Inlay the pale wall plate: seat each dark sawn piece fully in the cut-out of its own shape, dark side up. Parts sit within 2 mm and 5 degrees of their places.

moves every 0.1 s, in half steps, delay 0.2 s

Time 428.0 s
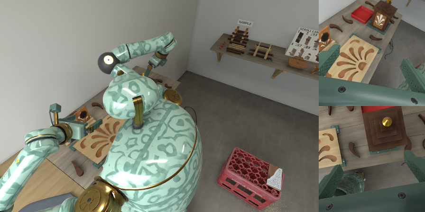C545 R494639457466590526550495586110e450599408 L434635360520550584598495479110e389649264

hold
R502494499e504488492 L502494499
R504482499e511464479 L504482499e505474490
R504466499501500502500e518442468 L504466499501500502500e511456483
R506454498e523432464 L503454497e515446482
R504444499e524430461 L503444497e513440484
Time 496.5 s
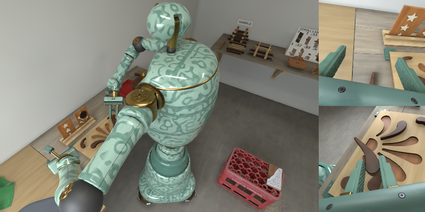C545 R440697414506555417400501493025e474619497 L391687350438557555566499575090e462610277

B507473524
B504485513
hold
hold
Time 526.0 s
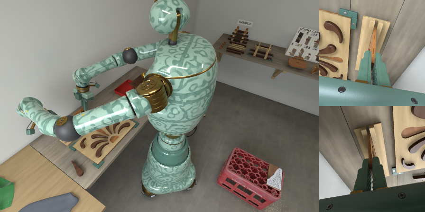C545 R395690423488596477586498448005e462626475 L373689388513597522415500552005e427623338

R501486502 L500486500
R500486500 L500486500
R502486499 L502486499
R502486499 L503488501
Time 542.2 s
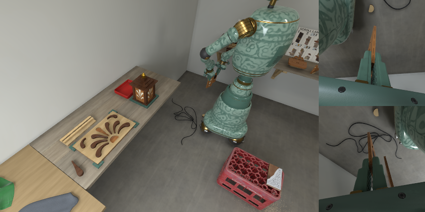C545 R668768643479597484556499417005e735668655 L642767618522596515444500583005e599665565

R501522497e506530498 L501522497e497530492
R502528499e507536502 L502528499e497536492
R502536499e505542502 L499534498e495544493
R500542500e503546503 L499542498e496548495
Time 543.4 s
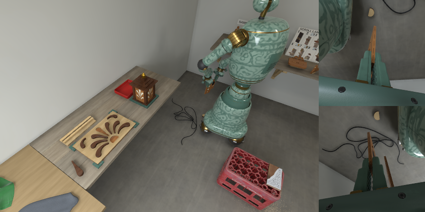C545 R669790643479597484556499417005e736692655 L642790617522596515444500583005e598689563

R499540498e502546506 L500540500e496548499
R502540499e503546508 L500540500e496548499
R502540499e503546508 L501540497498500501500e494548500
R500542500e502548506 L500542500e494548500
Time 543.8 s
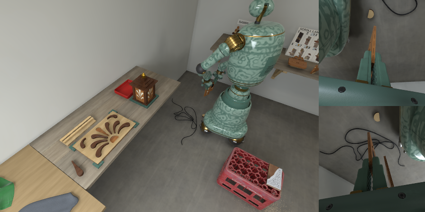C545 R669799643479596484557498418005e737701656 L642798617522596515444500583005e597699562

R499542498e502548506 L500542500e493548498
R502542499e502548506 L501540497e493548498
R502540499e503546508 L502538499e493546498
R502540499e502546506 L502540499e493546498
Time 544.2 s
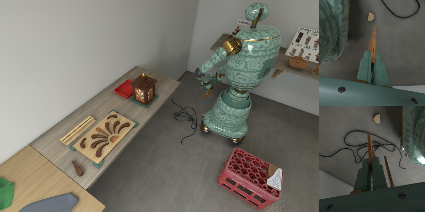C545 R669808642479596484556498417005e737711657 L642807617522596514444501583005e596709562

R500538500e502546506 L500540500e493546498
R499538498e502546506 L499540498e493546498
R499538498e502546506 L500538500e493546498
R500500500500500500500 L500500500
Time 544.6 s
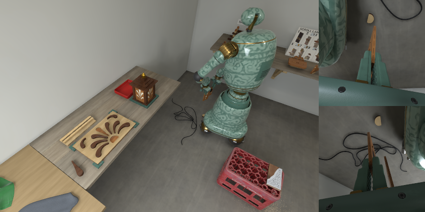C545 R669817642479596484557498418005e738721659 L642816617522596515443501582005e594719562

hold
R503502501
hold
hold
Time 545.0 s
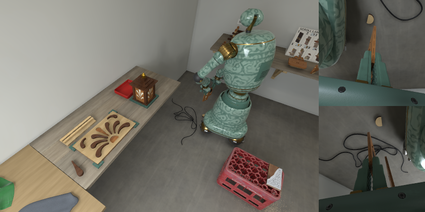C545 R669818643479597484556499417005e738723659 L642817617522596515443500582005e594721562

R502502499
R502510499 L502508499
R500520500 L502520499
R499534498 L500536500
R499546498 L500546500
R502552499 L499550498
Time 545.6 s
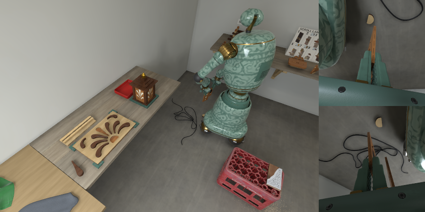C545 R669820643479597484556498417005e737723658 L642819617522596515444500583005e595722562

R500550500 L502550499
R500540500 L500540500
R500526500 L500528500
R503514501
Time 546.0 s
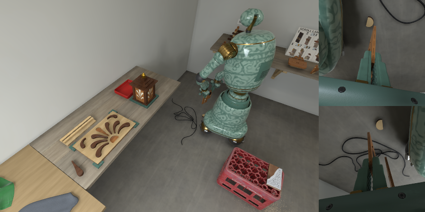C545 R669830643479597484556498417005e730726654 L642829617522596515444501583005e602725566

R500504500
L499500498
hold
hold
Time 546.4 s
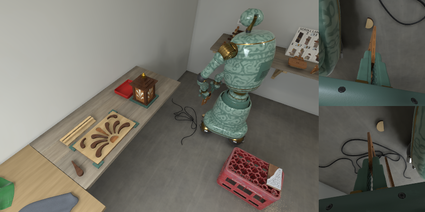C545 R669834643480597484556498417005e727726651 L642833617522596515444500583005e605725568

Re507506491
R499500498e513512476
R501500497e514514467
Re510512464
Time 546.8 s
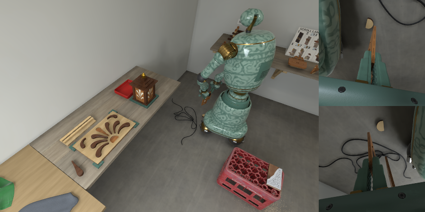C545 R669834643479597484556498417005e728727651 L642833617522596515443500583005e605726568

Re508512463
R499500498e505512462
Re504510469
hold
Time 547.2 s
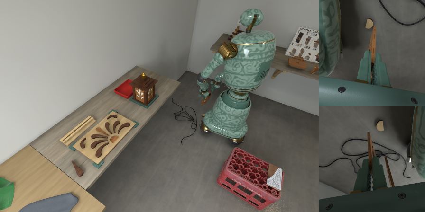C545 R669834643479597484556498417005e730729644 L642833617522596515443500582005e605726568

hold
hold
R502500499
R502506499e499506498 L502506499
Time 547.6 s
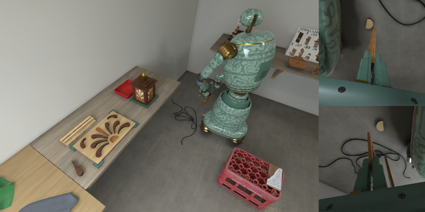C545 R669834643479597485556499417005e730731640 L642833617522596515443500582005e605726568

R503518497498500501500e499518498 L503518497e501520497
R502530495497500499500e503534501 L503530497e501538491
R501542497e503544503 L501542496497500499500e500550489
R502552499e498548505 L501552497e502554495
R500552500e496548506 L501552497e504552499
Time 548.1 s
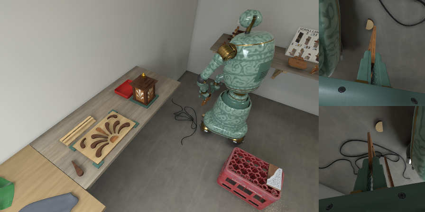C545 R670838642480597483556498417005e730734640 L643837617522596514444501583005e605730567

R499546498e499546504 L502546499e499550496
R499544498e502546506 L501544497e499550496
R502540499e507544506 L500540500e494548496
R500540500e505544507 L500540500e494546496
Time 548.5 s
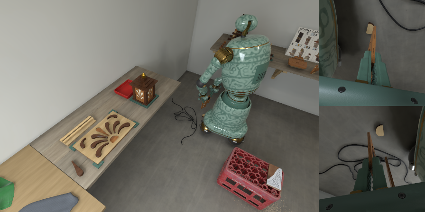C545 R670849642480597483556497417005e730744641 L643848616523596513444502583005e605741566

R500542500e502544506 L500540500e497546497
R500538500e504544505 L502538499e496546495
R500536500e507544506 L500538500e496546495
R500540500e503544508 L500542500e497546497
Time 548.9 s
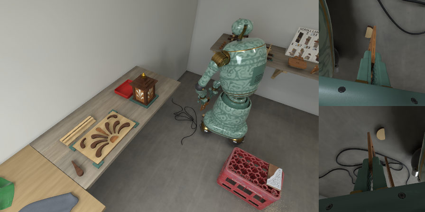C545 R670858642480597483556497417005e730754642 L643857616523596514443502582005e605751566

R498540501e503544508 L500540500e497546497
R498540501e502544506 L500540500e496546495
R501540502e502544506 L498540501e498546494
R499540503e505544507 L499538503e500546494
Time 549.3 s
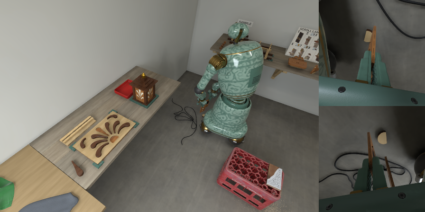C545 R670866642480597483556497417005e731763643 L643865616523596514443502582005e604760565

R497530503e511542507 L497530503e494544489
R497518503501500502500e513532506 L497518503503500501500e495534487
R499506503 L497508503e501516491
L499500503
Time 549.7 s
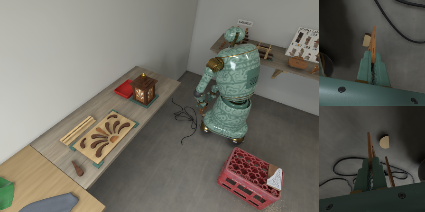C545 R669874642480597484556498417005e732772645 L643873617523596514443502582005e603770563

hold
hold
hold
R500500500 B499500500
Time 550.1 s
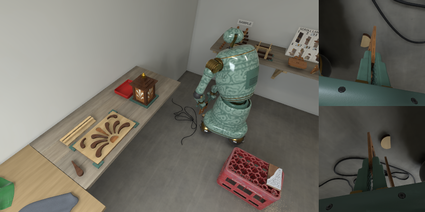C545 R669875643479596484556498417005e733774645 L642874617522596515443500582005e603772562

B490503500
B478507500
B470509500
B474507500
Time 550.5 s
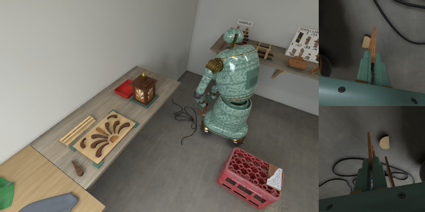C545 R670875640479596483556498418005e733774644 L643874615522596514443501582005e604772561

B486504500
hold
hold
hold
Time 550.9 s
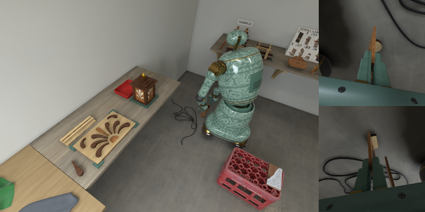C545 R673875632479596484556498417005e737774634 L646874606522596515443500582005e607772551

hold
hold
R499500503 L503500503
R498500505 L508500505
R496500508500502500500 L509498507500502500500
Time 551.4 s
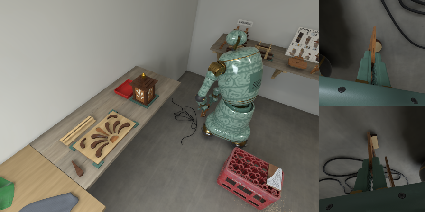C545 R673875632479596484556498418005e737774634 L646874606522596515443501582005e607772551

R496500508 L509500507
R496500508500502500500 L509500507
R496500506 L509502507
R496502506500502500500 L509500507503502501500
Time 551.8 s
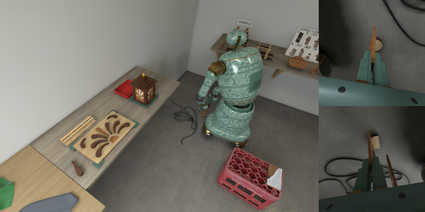C545 R672875633479596484556498417005e736774635 L648874608522596515444501583005e608772553

R496502508 L509500507
R496502508 L510502505
R498504505500502500500 L508504505500502500500
R498504505 L508504505
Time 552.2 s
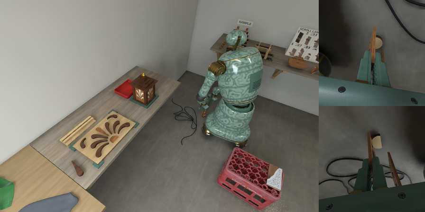C545 R671876635479597484555498416005e734774635 L649874609522596515445499583005e610773554

R498504505 L509504507
R498506505 L507506506
R498508505500502500500 L506508504
R498508505 L506508504
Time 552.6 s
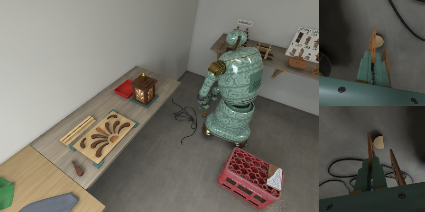C545 R671877636479597484554498416005e733774636 L651875611522596515445500584005e611773556

R499510503 L504508505
R499510503 L503510503500502500500
R499510503 L503510503
R501508502 L503510503
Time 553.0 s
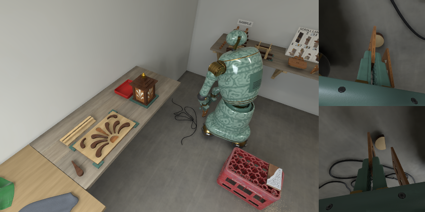C545 R670879637479596484553498415005e731774637 L652877612522596515445500584005e613774558

R500508500 L501510502
R500510500 L500510500
R500512500 L502510499
R500510500 L503510501
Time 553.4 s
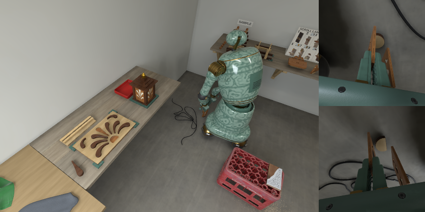C545 R670881637479596484553498415005e728774637 L653880612522596515446500584005e615774561

R500510500 L501510502
R498510501 L500510500
R500512500 L502510499
R500510500 L500510500
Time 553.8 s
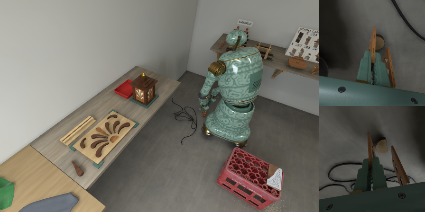C545 R670884637479596484553498415005e725774637 L653882612522596515446500584005e617774563

R500510500 L500510500
R500510500 L500510500
R500512500 L502512499
R499512498 L500512500
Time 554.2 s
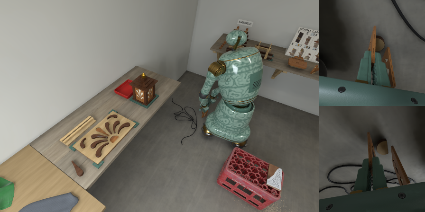C545 R670886637479596484553498415005e722774637 L653885613522596515446500584005e619774565

R502510499 L501510502
R500508500 L498510501
R501506502
L500502500
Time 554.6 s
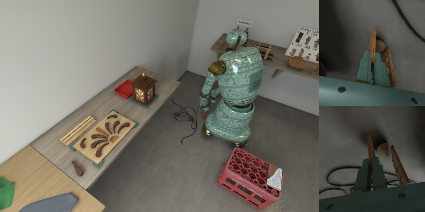C545 R670889637479596484553498415005e717774637 L653887613522596515446500584005e621774569

hold
hold
hold
hold
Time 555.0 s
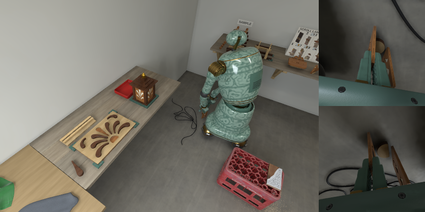C545 R670890637479597484553498415005e715773637 L653888613522596515446500584005e622774570

hold
hold
L499500498
hold
hold
R500500500
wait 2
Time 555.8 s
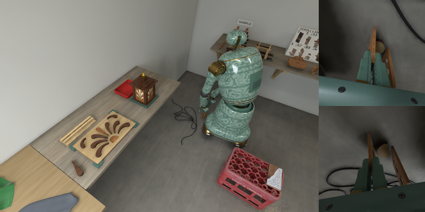C545 R670890637479597484553498415005e715773637 L653888613522596515446500584005e622774570

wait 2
R499502498 L500502500
R499508498 L500506500
R501510497 L501510502
R502508499 L499510503
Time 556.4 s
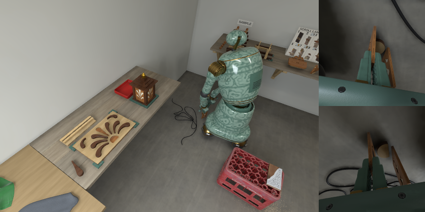C545 R670890637479596484553498415005e714773637 L653889612522596515446500584005e623774570

R504506499 L497506503
hold
hold
hold
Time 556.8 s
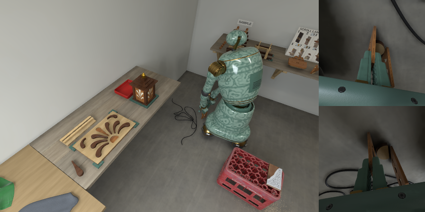C545 R670892637479596484553498415005e707772637 L653891613522596515446500584005e626773574

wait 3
R501500497 L498500501
L499500503
R502500495 L498500505
R500500500 L499500498
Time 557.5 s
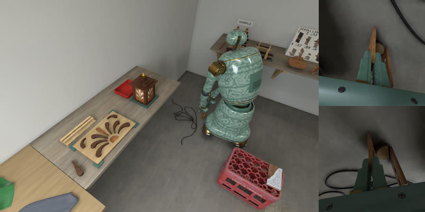C545 R670892637479596485553498415005e706772636 L653891613522596515446500584005e626773575

L501498497
hold
hold
hold
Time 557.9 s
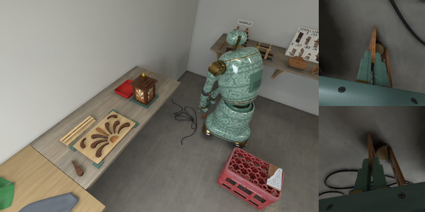C545 R670892637479596484553498415005e706771636 L652891613522596515446499584005e626773575

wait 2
R502500499
R504498499502502499500 L501500502
R505498496 L499498504
R504498494 L499498504502500499500
L499498503
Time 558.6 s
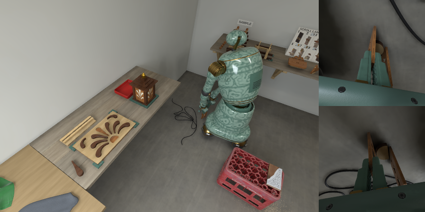C545 R671892637479597485553498415005e707772636 L652891613522596515446500584005e626773575

R501496497 L499498503
hold
L500500500501500502500
R500500500 L500500500
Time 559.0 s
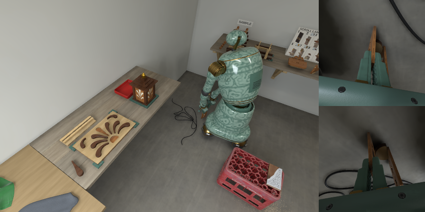C545 R671892636479597485552498415005e711773636 L652890614523596515446499584005e626773575

hold
hold
hold
L499500503
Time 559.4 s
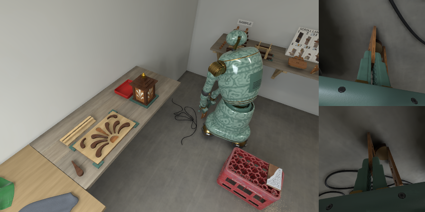C545 R671892636479597485552498415005e711773636 L652890614522596515446499584005e626773575

R501498497
hold
R503498497497500499500 L499498503
hold
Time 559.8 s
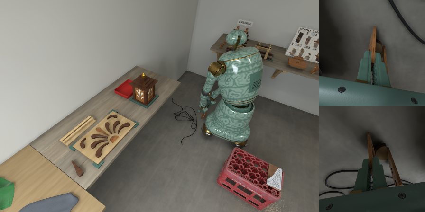C545 R671892636479597486552499415005e711773636 L652890614522596515447499585005e626773576

hold
hold
R501498497
L497498503
R501494497 L497496503
